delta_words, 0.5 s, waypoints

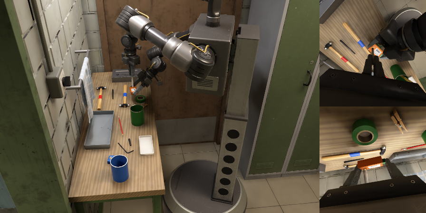R -161 887 1485, -71 68 -18, 25 0 -97, 69. L -170 792 1506, 0 100 0, 71 0 -70, 7. Base. Camera 971, 0 56 83, 100 1 0

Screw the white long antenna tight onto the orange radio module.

R up 1 near 1 tipaway 0 close 10 L right 1 up 1 tipaway 1 cw 13 close 6 B500500500
